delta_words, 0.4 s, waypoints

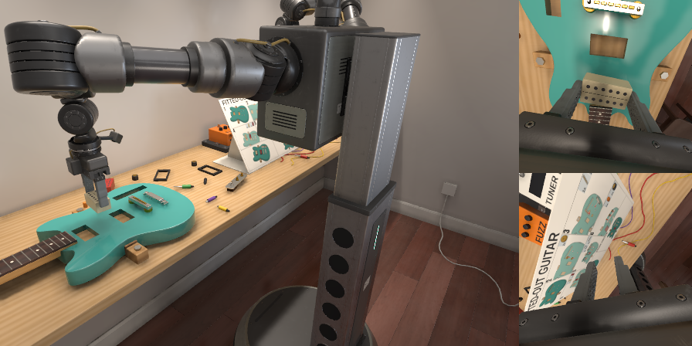R 107 250 1430, 0 100 0, 100 0 8, 28. L -399 426 746, 1 100 1, 72 0 -69, 67. Base. Camera 560, 1 43 90, 100 -3 0

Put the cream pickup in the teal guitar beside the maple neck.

R right 0 tipaway 0 L left 30 down 42 near 36 ccw 5 tipleft 1 close 9 B500500500
